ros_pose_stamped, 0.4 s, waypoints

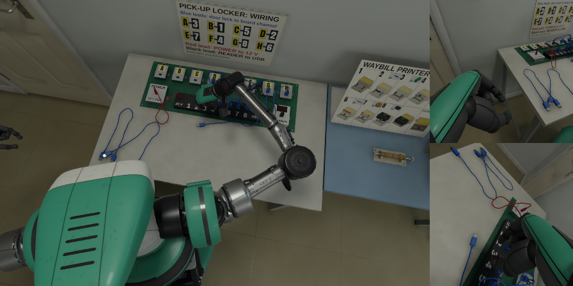R 466 -282 157, 3 -11 -99, 30 95 -10, 13, tips 15 27 124, 15 66 125, 6 43 74, -10 40 66, -22 39 60. L 424 431 215, -19 -58 -79, -92 38 -5, 9, tips 15 -29 124, 15 -64 126, 7 -43 74, -10 -40 66, -21 -39 59. Base. Camera 12 -231 1061, 31 -6 -95, -17 -98 0
right_pose: {position: {x: 0.4659, y: -0.2821, z: 0.1567}, orientation: {x: 0.151, y: 0.987, z: -0.053, w: 0.022}}
right_gripper: {position: 0.0130}
right_thumb: {thumb_x: 0.0149, thumb_y: 0.0269, thumb_z: 0.1242}
right_index: {index_x: 0.0151, index_y: 0.0664, index_z: 0.1251}
right_middle: {middle_x: 0.0063, middle_y: 0.0433, middle_z: 0.0739}
right_ring: {ring_x: -0.0102, ring_y: 0.0401, ring_z: 0.0662}
right_little: {little_x: -0.0216, little_y: 0.0388, little_z: 0.0598}
left_pose: {position: {x: 0.4239, y: 0.4312, z: 0.2147}, orientation: {x: 0.520, y: -0.792, z: 0.199, w: 0.251}}
left_gripper: {position: 0.0091}
left_thumb: {thumb_x: 0.0155, thumb_y: -0.0293, thumb_z: 0.1240}
left_index: {index_x: 0.0153, index_y: -0.0638, index_z: 0.1256}
left_middle: {middle_x: 0.0065, middle_y: -0.0431, middle_z: 0.0743}
left_ring: {ring_x: -0.0096, ring_y: -0.0401, ring_z: 0.0657}
left_little: {little_x: -0.0214, little_y: -0.0392, little_z: 0.0594}
base: {forward: 0.0000, left: 0.0000, turn_left: 0.000}

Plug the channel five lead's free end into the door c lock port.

right_pose: {position: {x: 0.4634, y: -0.2812, z: 0.1355}, orientation: {x: 0.395, y: 0.914, z: 0.054, w: -0.074}}
right_gripper: {position: 0.0131}
right_thumb: {thumb_x: 0.0149, thumb_y: 0.0262, thumb_z: 0.1241}
right_index: {index_x: 0.0149, index_y: 0.0660, index_z: 0.1251}
right_middle: {middle_x: 0.0062, middle_y: 0.0434, middle_z: 0.0741}
right_ring: {ring_x: -0.0103, ring_y: 0.0401, ring_z: 0.0656}
right_little: {little_x: -0.0212, little_y: 0.0387, little_z: 0.0591}
left_pose: {position: {x: 0.4239, y: 0.4310, z: 0.2147}, orientation: {x: 0.520, y: -0.792, z: 0.199, w: 0.251}}
left_gripper: {position: 0.0094}
left_thumb: {thumb_x: 0.0155, thumb_y: -0.0290, thumb_z: 0.1240}
left_index: {index_x: 0.0159, index_y: -0.0644, index_z: 0.1257}
left_middle: {middle_x: 0.0067, middle_y: -0.0433, middle_z: 0.0740}
left_ring: {ring_x: -0.0096, ring_y: -0.0401, ring_z: 0.0658}
left_little: {little_x: -0.0207, little_y: -0.0391, little_z: 0.0590}
